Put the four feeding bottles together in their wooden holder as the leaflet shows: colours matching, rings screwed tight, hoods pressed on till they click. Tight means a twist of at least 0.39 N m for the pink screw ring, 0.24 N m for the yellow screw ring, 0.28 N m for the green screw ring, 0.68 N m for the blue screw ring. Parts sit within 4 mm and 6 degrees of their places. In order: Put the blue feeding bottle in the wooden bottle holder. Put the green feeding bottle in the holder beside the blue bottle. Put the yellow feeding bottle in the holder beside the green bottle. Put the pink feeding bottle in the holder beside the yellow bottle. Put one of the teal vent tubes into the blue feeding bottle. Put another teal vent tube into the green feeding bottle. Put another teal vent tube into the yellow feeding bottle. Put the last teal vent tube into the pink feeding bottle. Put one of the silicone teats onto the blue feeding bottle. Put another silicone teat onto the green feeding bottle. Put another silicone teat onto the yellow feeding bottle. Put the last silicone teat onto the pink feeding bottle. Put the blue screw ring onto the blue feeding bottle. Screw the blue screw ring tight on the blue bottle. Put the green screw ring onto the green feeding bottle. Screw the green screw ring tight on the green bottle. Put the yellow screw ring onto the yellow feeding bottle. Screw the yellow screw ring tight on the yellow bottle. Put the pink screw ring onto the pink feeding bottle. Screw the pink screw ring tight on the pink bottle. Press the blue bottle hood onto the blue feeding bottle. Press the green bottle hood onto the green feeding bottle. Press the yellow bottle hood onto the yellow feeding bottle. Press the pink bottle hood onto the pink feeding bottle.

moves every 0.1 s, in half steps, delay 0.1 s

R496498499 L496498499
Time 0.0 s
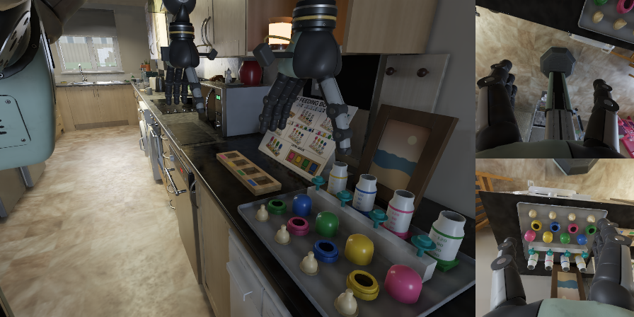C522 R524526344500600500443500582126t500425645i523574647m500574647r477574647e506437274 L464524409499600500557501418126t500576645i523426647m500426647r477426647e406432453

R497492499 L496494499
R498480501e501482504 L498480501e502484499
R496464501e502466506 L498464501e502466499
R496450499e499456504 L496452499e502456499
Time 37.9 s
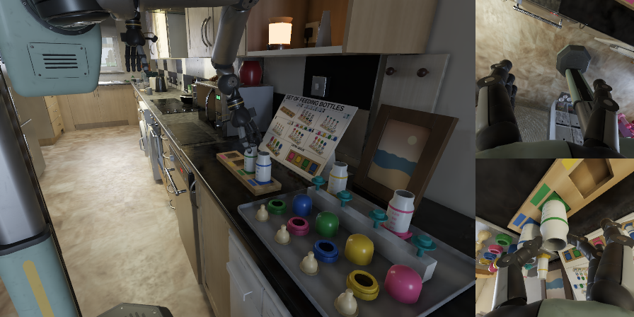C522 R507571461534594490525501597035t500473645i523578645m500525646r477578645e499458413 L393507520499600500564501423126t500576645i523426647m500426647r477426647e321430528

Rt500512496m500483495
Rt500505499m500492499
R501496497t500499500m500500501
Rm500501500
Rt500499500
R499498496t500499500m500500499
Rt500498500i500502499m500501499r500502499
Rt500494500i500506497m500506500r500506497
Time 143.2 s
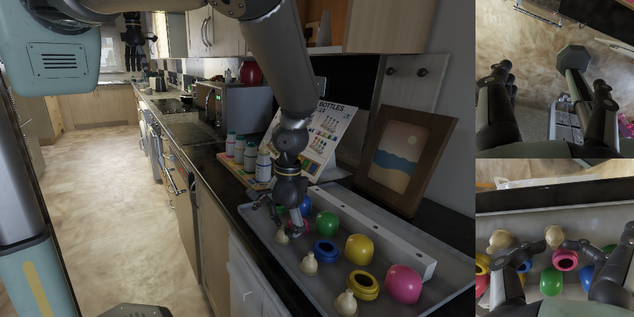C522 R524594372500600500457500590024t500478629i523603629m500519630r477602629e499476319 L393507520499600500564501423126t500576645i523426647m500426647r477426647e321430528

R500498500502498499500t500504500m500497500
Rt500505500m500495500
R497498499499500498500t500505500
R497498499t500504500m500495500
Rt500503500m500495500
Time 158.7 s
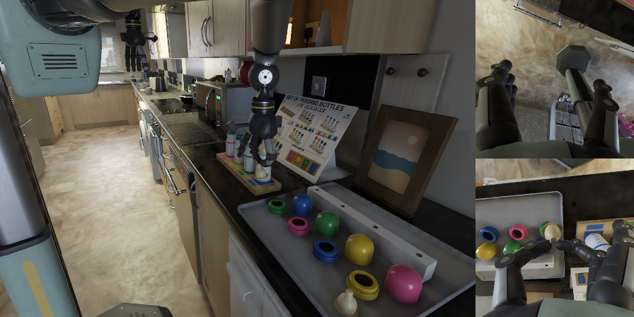C522 R511563412500600499457501590005t500486629i523591638m500509630r477596635e510466344 L393507520499600500564501423126t500576645i523426647m500426647r477426647e321430528

R465468600e517456604
R467468601503500501500e507458607
R471468600e501470601
R471468600e493468603
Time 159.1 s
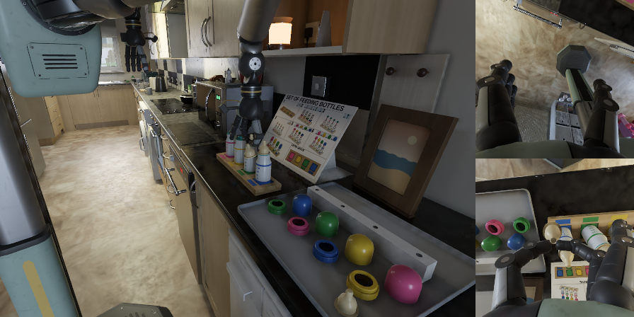C522 R504557434500600499457501590005t500486629i523591638m500509630r477596635e512458366 L393507520499600500564501423126t500576645i523426647m500426647r477426647e321430528

R472470602e484464608
R476470602e479470603
R479472603
R482476607
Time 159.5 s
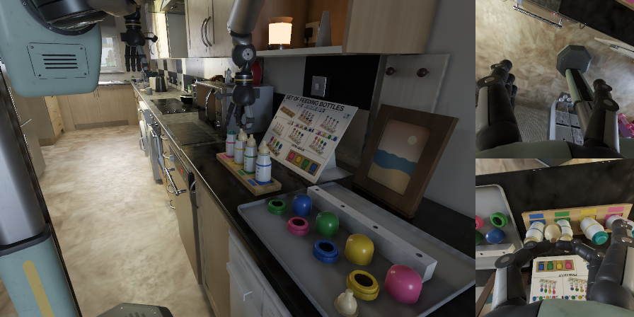C522 R499551457500600499457501590005t500486629i523591638m500509630r477596635e508452389 L393507520499600500564501423126t500576645i523426647m500426647r477426647e321430528

R486482601
R492490593
R498502578
R502512552
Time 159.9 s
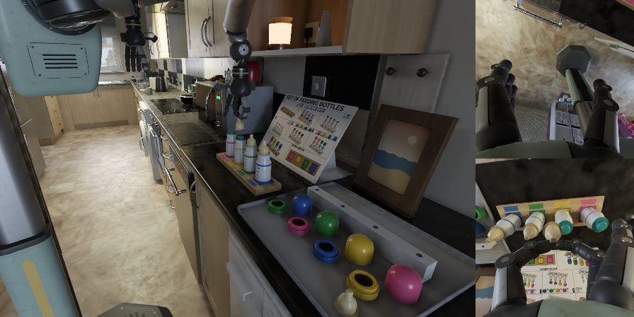C522 R497549478500600499457501590005t500486629i523591638m500509630r477596635e501453408 L393507520499600500564501423126t500576645i523426647m500426647r477426647e321430528

R504518524
R502514506
hold
hold
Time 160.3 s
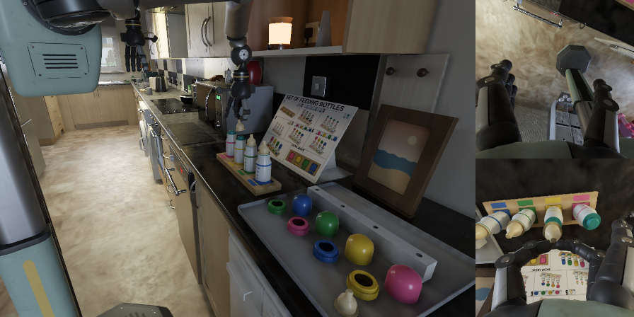C522 R498552482500600499457500590005t500486629i523591638m500509630r477596635e499455412 L393507520499600500564501423126t500576645i523426647m500426647r477426647e321430528

hold
hold
hold
hold
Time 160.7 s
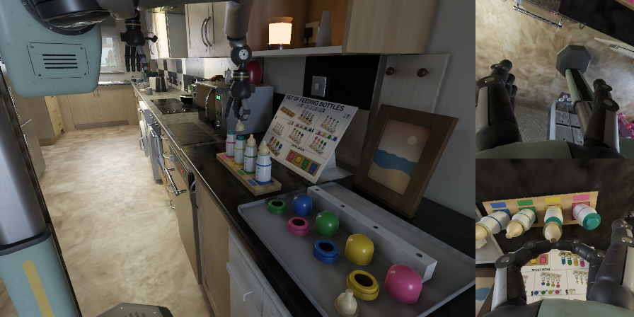C522 R498552482500600500457500590005t500486629i523591638m500509630r477596635e499455412 L393507520500600500564500423126t500576645i523426647m500426647r477426647e321430528

R502500493
hold
R500498494
hold
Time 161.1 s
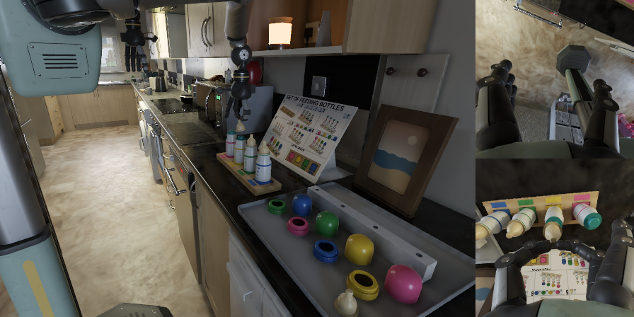C522 R498552481500600500457500590005t500486629i523591638m500509630r477596635e500455411 L393507520499600500564501423126t500576645i523426647m500426647r477426647e321430528

hold
R504510499504500505500
R508520499510500512500
R508526498510500512500
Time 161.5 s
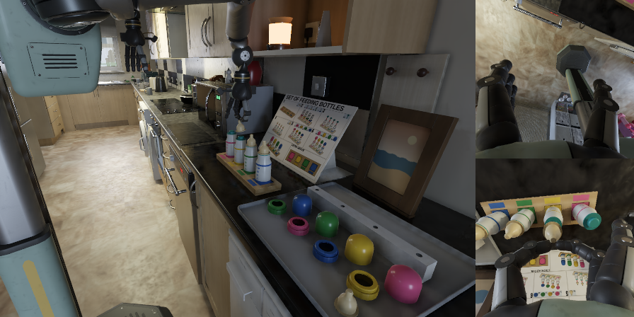C522 R499554482496600503457496590005t500486629i523591638m500509630r477596635e501458409 L393507520500600500564500423126t500576645i523426647m500426647r477426647e321430528

R503526497507500508500
R501516497
hold
hold
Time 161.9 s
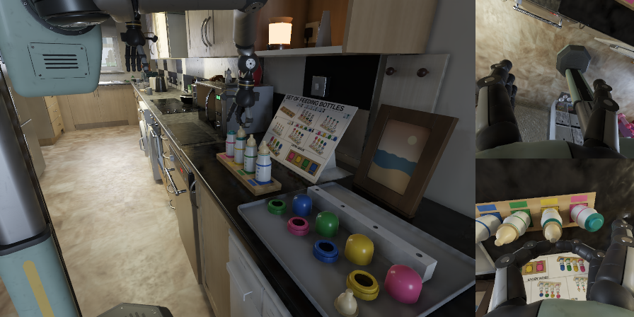C522 R500558482492600506457491590005t500486629i523591638m500509630r477596635e503461408 L393507520499600500564501423126t500576645i523426647m500426647r477426647e321430528

hold
hold
hold
hold
R499500496
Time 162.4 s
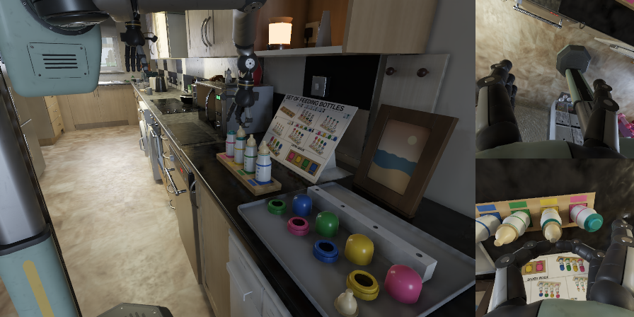C522 R499558482492600506457491590005t500486629i523591638m500509630r477596635e503461408 L393507520499600500564501423126t500576645i523426647m500426647r477426647e321430528

R499502496498500501500
R499504496
R499508496
R499510496
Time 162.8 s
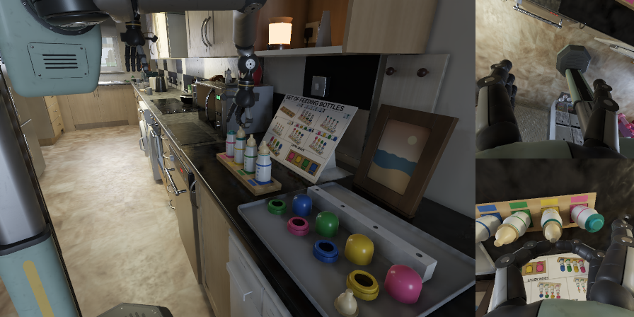C522 R499559482492600505457492590005t500486629i523591638m500509630r477596635e502461408 L393507520499600500564501423126t500576645i523426647m500426647r477426647e321430528

R499510496
R499510496e496502508
R499510496
R499510496
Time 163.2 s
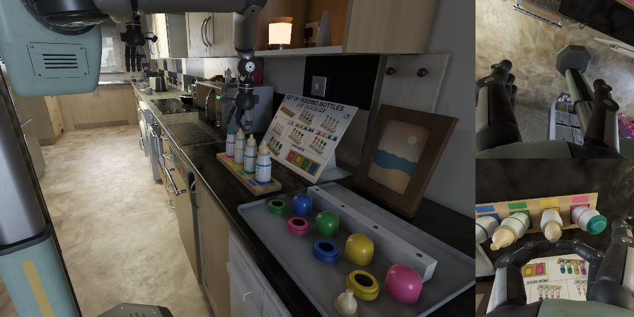C522 R499561482492600505457492590005t500487629i523591638m500509630r477596635e502462409 L393507520499600500564501423126t500576645i523426647m500426647r477426647e321429529

R499512496
hold
Rt500502500
hold
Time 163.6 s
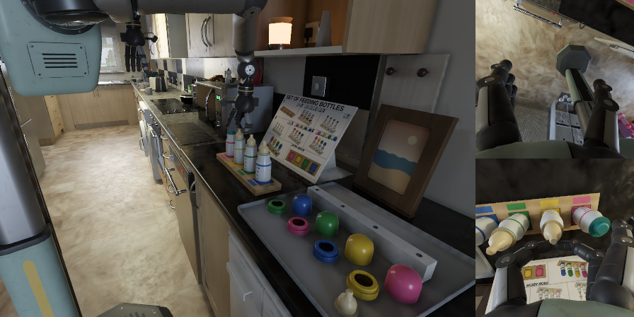C522 R499563482492600505457492590002t500488628i523591638m500507629r477596635e502463409 L393507520499600500564500423126t500576645i523426647m500426647r477426647e321429529

Rm500499500
hold
Rt500498500i500503498m500503501r500502498
Rt500493500i500508494m500509501r500505496
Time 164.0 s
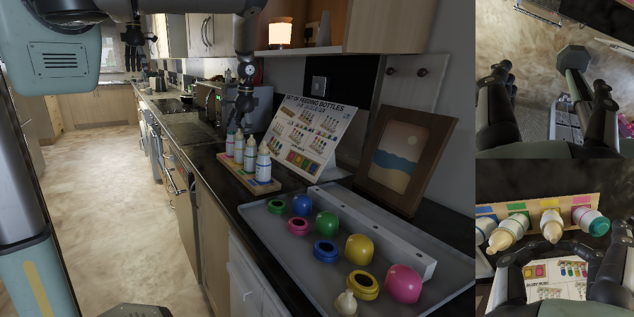C522 R499563482492600505457492590000t500489628i523591638m500507629r477596635e502463409 L393507520499600500564501423126t500576645i523426647m500426647r477426647e321429529

R501498496t500490501i500511491m500513501r500506494
R501496496t500491501r500505495
hold
Rt500497500r500504496
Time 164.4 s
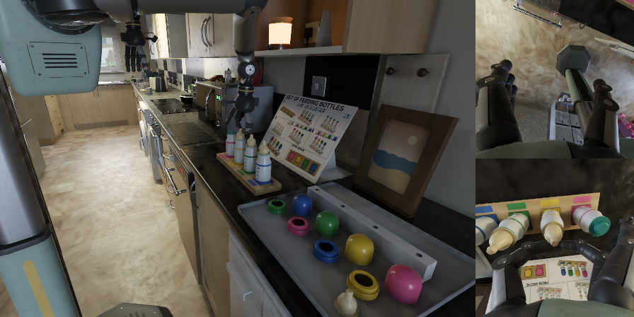C522 R499563482492600505457492590020t500480629i523601630m500518630r477599632e502463409 L393507520499600500564500423126t500576645i523426647m500426647r477426647e321429529

Rr500504496
hold
R499498498
hold
R499492496r500504496
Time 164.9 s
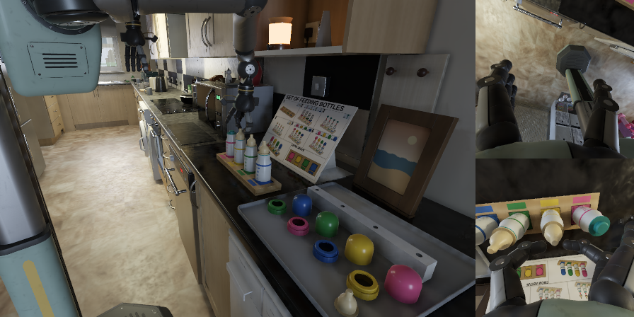C522 R499563482492600505457492590024t500478629i523602629m500520630r477598633e502463409 L393507520499600500564501423126t500576645i523426647m500426647r477426647e321429529

R500474494
R503454489
R508448466r500504496
R517450440
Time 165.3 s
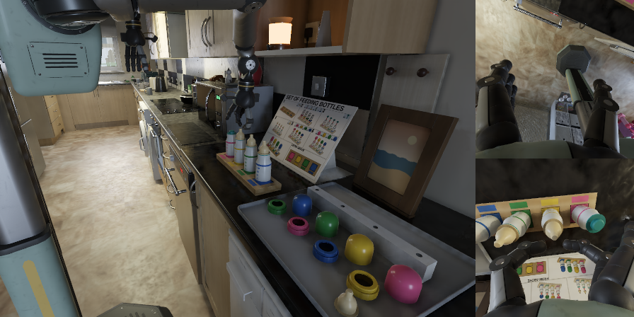C522 R500556481492600505457492590024t500478629i523602629m500520630r477598633e504458405 L393507520499600500564500423126t500576645i523426647m500426647r477426647e321429529

R526464416
R530478402e528480416
R532488395r500506494e524484410
R530496398e518490412
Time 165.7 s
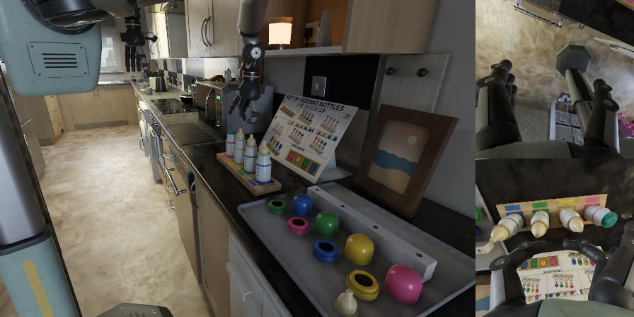C522 R505549462492600505457492590024t500478629i523602629m500520630r477598633e510453385 L393507520500600500564500423126t500576645i523426647m500426647r477426647e321430528

R531502400497500499500r500504496e514500414
R532504397r500504496e510502413
R528506398
R530508398499500498500r500504496
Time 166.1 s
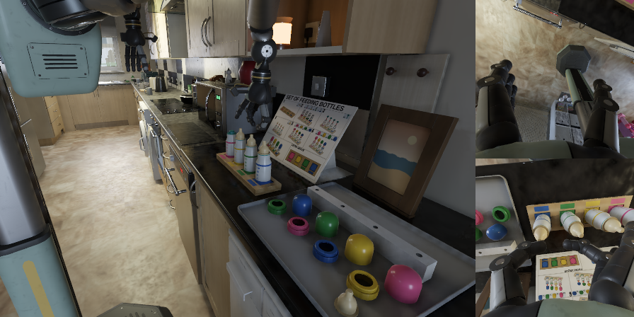C522 R512550440493600505457493590024t500478629i523602629m500520630r477598633e512453364 L393507520500600500564500423126t500576645i523426647m500426647r477426647e321430528

R530512398497500497500
R530514396
R528516398
R530516398499500496500r500504496e482512424
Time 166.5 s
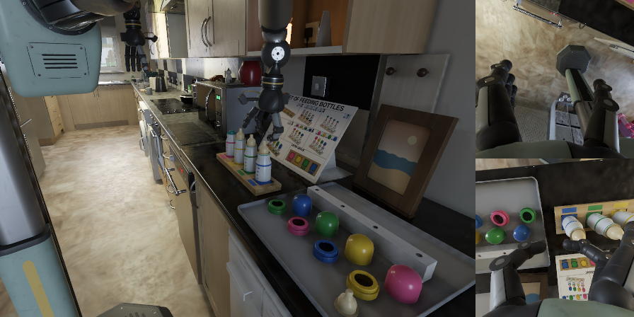C522 R519553418494600504457494590024t500478629i523602629m500520630r477598633e509457345 L393507520499600500564500423126t500576645i523426647m500426647r477426647e321430528

R528518398
R529518400497500497500
R529520400
R529522400497500497500r500504496
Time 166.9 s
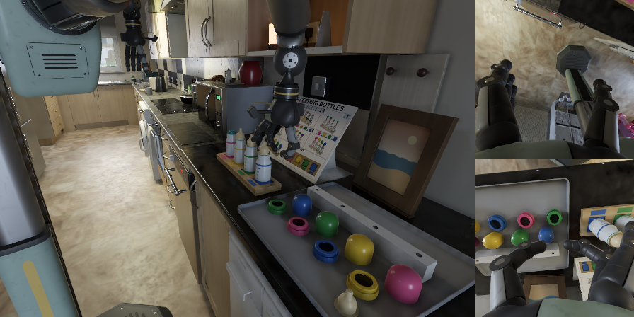C522 R526557397496600503457496590024t500478629i523602629m500520630r477598633e503461328 L393507520499600500564501423126t500576645i523426647m500426647r477426647e321430528

R527524401
R527524401
R527526401499500496500
R527528401r500504496
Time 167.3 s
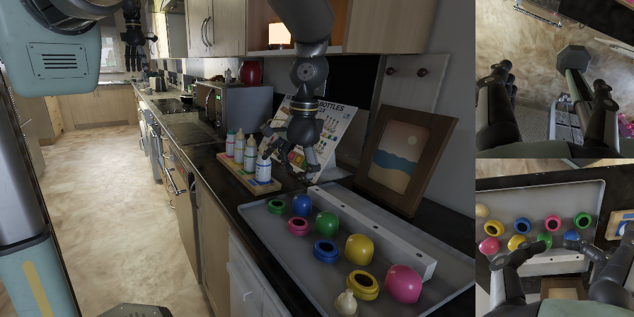C522 R532563375497600502457497590024t500478629i523602629m500520630r477598633e495468314 L393507520499600500564501423126t500576645i523426647m500426647r477426647e321430528

R527530401497500497500
R528530405
R526532405
R526534405
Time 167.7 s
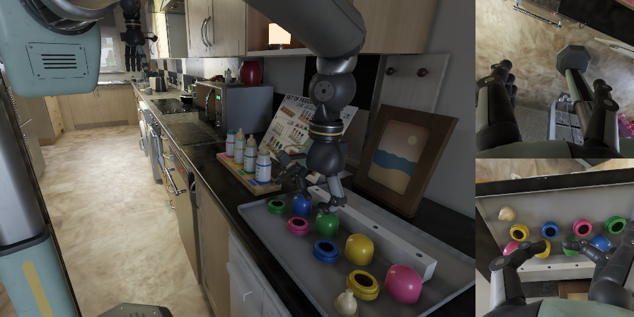C522 R539570354499600501457498590024t500478629i523602629m500520630r477597634e488472306 L393507520499600500564501423126t500576645i523426647m500426647r477426647e321430529

R526538405497500497500r500504496
R526542410
R520544424
R515542443
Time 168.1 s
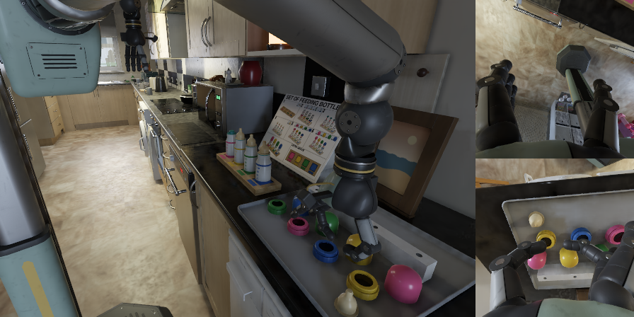C522 R545579334499600500457499590024t500478629i523602629m500520630r477597634e487474304 L393507520499600500564501423126t500576645i523426647m500426647r477426647e321430529

R510536465r500504497
R503526482
R500512494
Rr500504496
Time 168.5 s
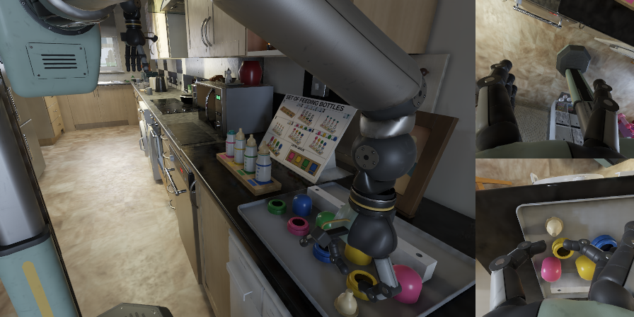C522 R547587327499600500457499590024t500478629i523602629m500520630r477599633e488474306 L393507520499600500564501423126t500576645i523426647m500426647r477426647e321430529

hold
Rr500504497
Rr500502498
Rr500504496
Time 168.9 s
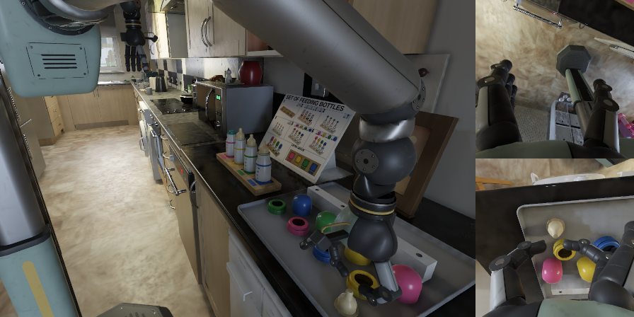C522 R547587327500600500457500590024t500478629i523602629m500520630r477600631e488474306 L393507520499600500564501423126t500576645i523426647m500426647r477426647e321430528

Rr500502498
R496498501
R495498504
R495498504
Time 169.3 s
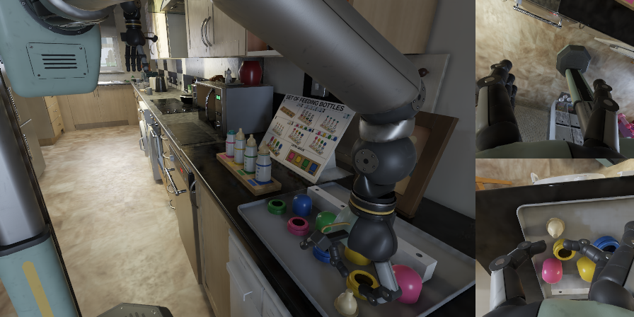C522 R547587327500600500457500590024t500478629i523602629m500520630r477603629e488474306 L393507520499600500564501423126t500576645i523426647m500426647r477426647e321430528

hold
R496496501
hold
hold
R496514499
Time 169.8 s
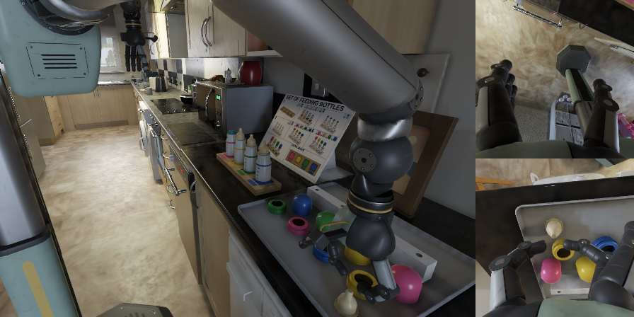C522 R547587328500600500457500590024t500478629i523602629m500520630r477603629e488474306 L393507520499600500564501423126t500576645i523426647m500426647r477426647e321430528

R495530497499500498500
R497530497
R497522499
R496512499
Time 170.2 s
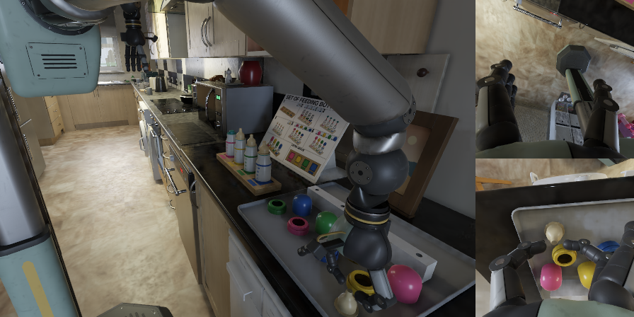C522 R546593327500600500457500590024t500478629i523602629m500520630r477603629e490475308 L393507520499600500564501423126t500576645i523426647m500426647r477426647e321430528

hold
hold
hold
hold
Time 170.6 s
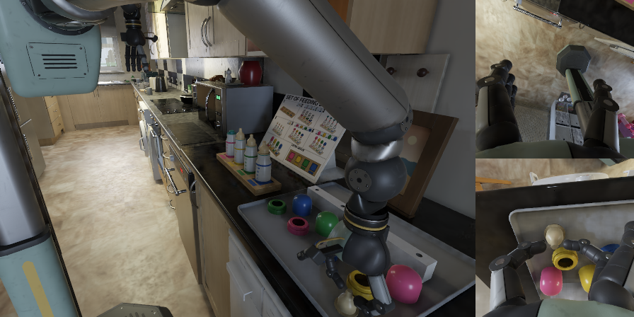C522 R546594327500600500457500590024t500478629i523602629m500520630r477603629e490475308 L393507520499600500564501423126t500576645i523426647m500426647r477426647e321430528

R498498501
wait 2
Rt500502500m500499500
R497498499500502500500t500505500m500495500
hold
Rt500504500m500495500
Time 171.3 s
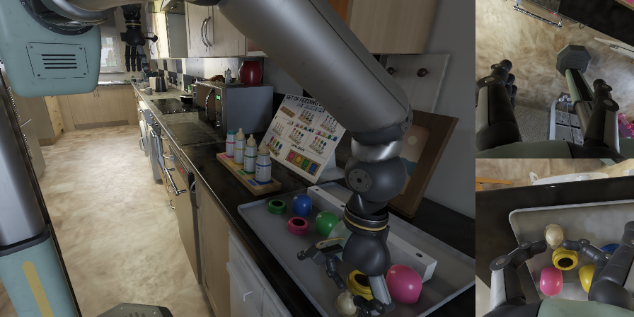C522 R546594327500600500458500591019t500481629i523602629m500518630r477603629e491475308 L393507520499600500564501423126t500576645i523426647m500426647r477426647e321430528

Rt500503500m500495500
Rt500503500m500495500
Rt500503500m500495500
Rt500504500m500495500
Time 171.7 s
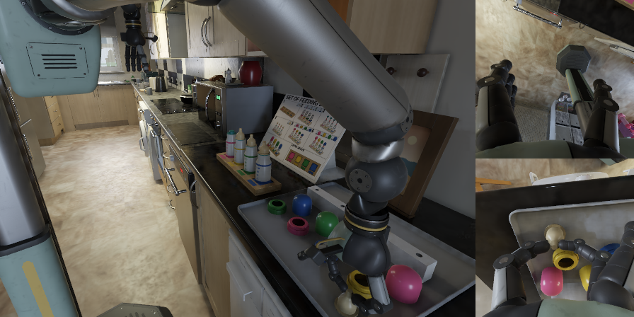C522 R546594327500600500458500591011t500484629i523602629m500512630r477603629e491475308 L393507520499600500564501423126t500576645i523426647m500426647r477426647e321430528

Rt500500499m500499499r500499501
Rt500501498i500497503m500497497r500495504
R496494501i500495504r500494505
R494478508t500503498i500494505m500495498r500494505
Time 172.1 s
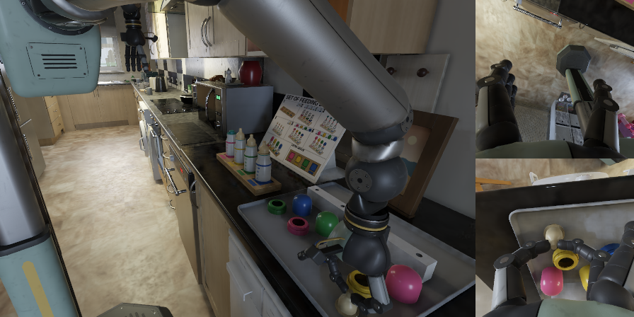C522 R546594327500600500458500591009t500484629i523601630m500511630r477600631e490475308 L393507520499600500564501423126t500576645i523426647m500426647r477426647e321430528

R489460518t500503499i500494505m500496499r500494505
R474450544i500494505r500494505
R461450569i500493505r500493505
R456454586i500494504r500496503
